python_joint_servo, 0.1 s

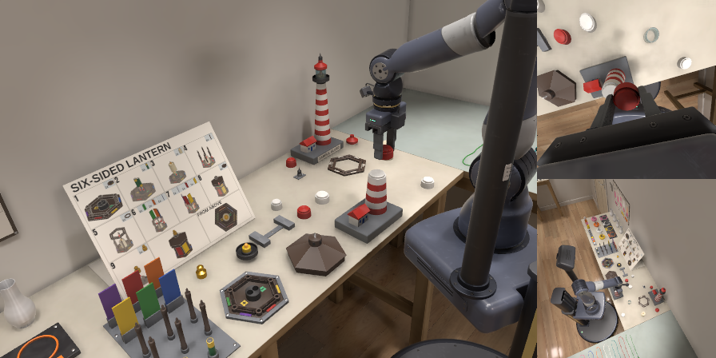R joints -28 5 112 0 63 4, 313 136 193, 0 0 -100, 41 -91 0, 44. Torso joints 526. Base. Camera -595 733 772, 82 -25 -52, -34 -94 -8
arm.servo_j([-0.495, 0.088, 1.956, -0.003, 1.100, 0.078])
arm.gripper.move(0.044)
torso.move(0.526)
base.move(0.000, 0.000, 0.000)

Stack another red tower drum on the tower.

arm.servo_j([-0.595, 0.096, 1.957, 0.006, 1.092, 0.174])
arm.gripper.move(0.034)
